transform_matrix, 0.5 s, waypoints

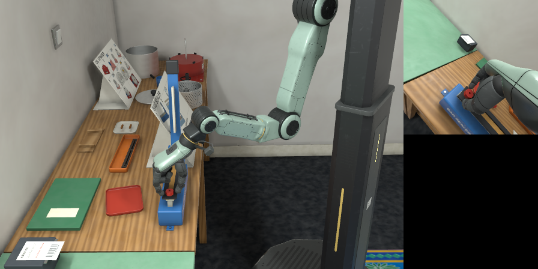R 327 523 116, 3 2 -100, 64 77 4, 20, tips 19 29 149, 20 83 150, 8 52 89, -13 49 80. Base. Camera -492 1414 941, 54 -71 -46, -81 -59 -4
matrix: -0.769 0.639 0.030 0.327 0.639 0.769 0.025 0.523 -0.007 0.038 -0.999 0.116; gripper: 0.020; thumb: 0.019 0.029 0.149; index: 0.020 0.083 0.150; middle: 0.008 0.052 0.089; ring: -0.013 0.049 0.080
base: 0.000 0.000 0.000

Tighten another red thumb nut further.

matrix: -0.950 0.313 0.009 0.328 0.313 0.949 0.039 0.524 0.004 0.040 -0.999 0.116; gripper: 0.019; middle: 0.008 0.053 0.089
